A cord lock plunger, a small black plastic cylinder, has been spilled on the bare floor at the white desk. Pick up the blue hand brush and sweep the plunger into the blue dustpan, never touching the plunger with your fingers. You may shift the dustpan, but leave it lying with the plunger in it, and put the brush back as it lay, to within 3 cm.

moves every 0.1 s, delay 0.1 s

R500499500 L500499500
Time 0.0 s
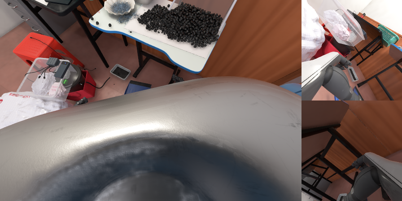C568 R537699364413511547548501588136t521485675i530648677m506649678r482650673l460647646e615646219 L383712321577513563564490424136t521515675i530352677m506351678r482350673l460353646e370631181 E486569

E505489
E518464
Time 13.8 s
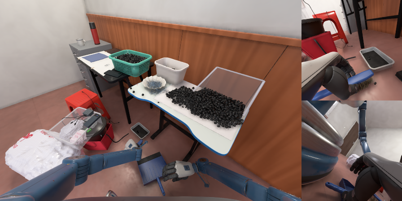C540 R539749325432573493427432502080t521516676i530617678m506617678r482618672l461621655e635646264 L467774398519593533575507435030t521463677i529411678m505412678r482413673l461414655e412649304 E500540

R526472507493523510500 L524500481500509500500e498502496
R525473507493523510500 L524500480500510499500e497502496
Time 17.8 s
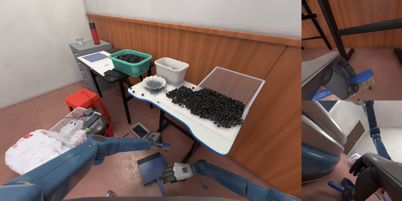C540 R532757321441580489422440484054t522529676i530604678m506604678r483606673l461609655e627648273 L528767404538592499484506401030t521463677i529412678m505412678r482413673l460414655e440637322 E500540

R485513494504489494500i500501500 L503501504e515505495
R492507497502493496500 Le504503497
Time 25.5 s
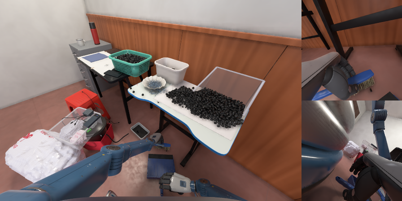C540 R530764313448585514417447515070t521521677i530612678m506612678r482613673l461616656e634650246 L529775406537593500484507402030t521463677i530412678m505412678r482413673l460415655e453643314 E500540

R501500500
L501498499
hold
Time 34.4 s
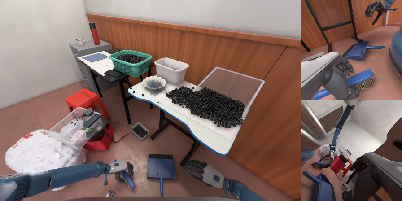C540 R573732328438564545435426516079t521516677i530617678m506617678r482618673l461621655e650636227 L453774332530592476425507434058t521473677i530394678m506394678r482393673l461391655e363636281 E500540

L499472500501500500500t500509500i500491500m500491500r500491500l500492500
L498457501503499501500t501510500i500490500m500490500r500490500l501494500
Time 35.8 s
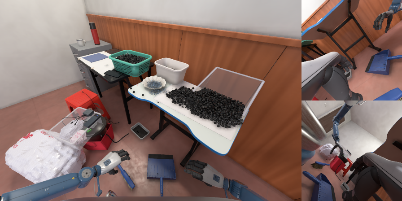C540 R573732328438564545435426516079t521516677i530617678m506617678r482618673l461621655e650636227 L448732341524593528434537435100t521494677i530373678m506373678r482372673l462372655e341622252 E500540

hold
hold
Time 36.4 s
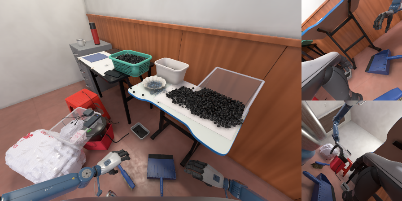C540 R573732328438564545435426516079t521516677i530617678m506617678r482618673l461621655e650636227 L448732341525593527434537435100t521494677i530373678m506373678r482372673l462372655e341622252 E500540

hold
hold
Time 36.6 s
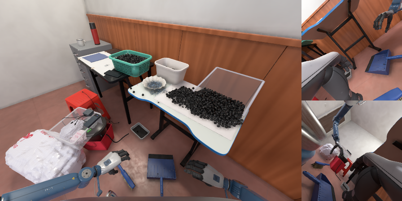C540 R573732328438564545435426516079t521516677i530617678m506617678r482618673l461621655e650636227 L448732341524593527434537435100t521494677i530373678m506373678r482372673l462372655e341622252 E500540

done
